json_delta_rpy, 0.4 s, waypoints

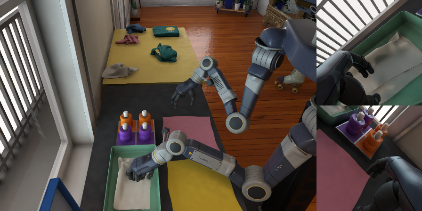R 403 -290 103, 0 0 -100, 99 16 0, 70, tips 15 4 124, 24 90 126, 6 89 125, -10 40 66, -22 39 59. L 617 89 35, 9 0 -100, -100 -1 -9, 42, tips 15 -18 124, 24 -75 126, 6 -75 125, -10 -40 66, -21 -39 60. Base. Camera 579 713 848, -4 -80 -60, -100 5 0

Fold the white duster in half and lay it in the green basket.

{"right": {"position": {"x": 0.0, "y": -0.2, "z": 0.0}, "rotation": {"roll": -0.1, "pitch": 0.0, "yaw": 0.0}, "thumb": {"thumb_x": 0.0, "thumb_y": -0.2, "thumb_z": -0.3}, "middle": {"middle_x": 0.0, "middle_y": 0.4, "middle_z": -0.1}, "ring": {"ring_x": -0.1, "ring_y": -0.1, "ring_z": -0.7}, "little": {"little_x": 0.6, "little_y": 0.8, "little_z": -0.9}}, "left": {"position": {"x": -0.6, "y": -0.2, "z": -16.0}, "thumb": {"thumb_x": 0.1, "thumb_y": 0.0, "thumb_z": 0.0}, "index": {"index_x": 0.0, "index_y": -0.1, "index_z": 0.0}, "middle": {"middle_x": 0.0, "middle_y": -0.1, "middle_z": 0.0}, "ring": {"ring_x": 0.0, "ring_y": 0.0, "ring_z": 0.1}, "little": {"little_x": 0.3, "little_y": 0.0, "little_z": 0.1}}, "base": {"forward": 0.0, "left": -0.1, "turn_left": 0.0}}
